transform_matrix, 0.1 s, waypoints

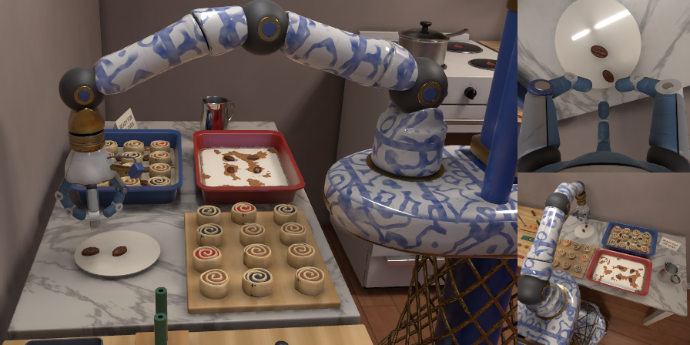R 678 87 75, -2 -1 -100, 79 62 -2, 38, tips 0 -27 133, 23 13 133, -23 13 133. Base. Camera 539 1087 631, -14 -90 -41, -99 14 5
matrix: -0.617 0.786 -0.022 0.678 0.787 0.617 -0.006 0.087 0.009 -0.021 -1.000 0.075; gripper: 0.038; thumb: 0.000 -0.027 0.133; index: 0.023 0.013 0.133; middle: -0.023 0.013 0.133
base: 0.000 0.000 0.000

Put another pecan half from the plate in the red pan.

matrix: -0.619 0.786 -0.011 0.684 0.786 0.619 -0.003 0.090 0.005 -0.010 -1.000 0.063; gripper: 0.039; index: 0.024 0.014 0.133; middle: -0.023 0.014 0.133
